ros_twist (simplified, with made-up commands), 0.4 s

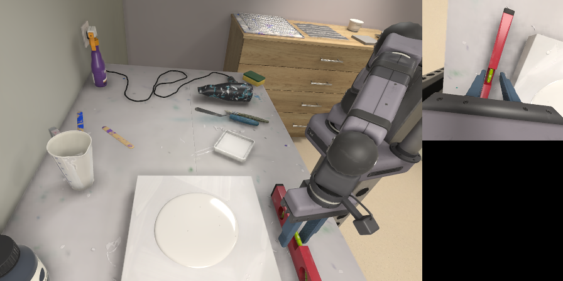R 434 301 37, -1 0 -100, 100 -7 0, 42. Camera 766 502 557, -30 -70 -65, -95 29 12

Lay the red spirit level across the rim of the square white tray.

twist: {linear: {x: 0.000, y: 0.000, z: -0.017}, angular: {x: 0.00, y: 0.00, z: 0.00}}
gripper: {position: 0.042}
